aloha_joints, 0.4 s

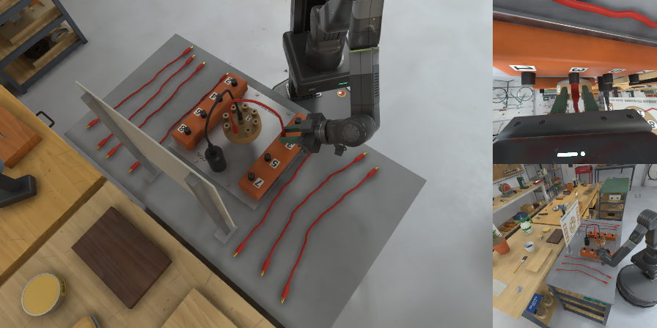R joints 5 41 90 -51 85 -43, 479 -252 101, -42 -74 -53, 87 -49 -1, 28. Torso joints 342. Base. Camera 970 -370 981, -43 -2 -90, 17 98 -10
[0.088, 0.724, 1.576, -0.892, 1.482, -0.757, 0.25, 0.342, 0.000, 0.000, 0.000]

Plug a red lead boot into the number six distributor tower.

[0.040, 0.705, 1.555, -0.851, 1.524, -0.732, 0.25, 0.342, 0.000, 0.000, 0.000]
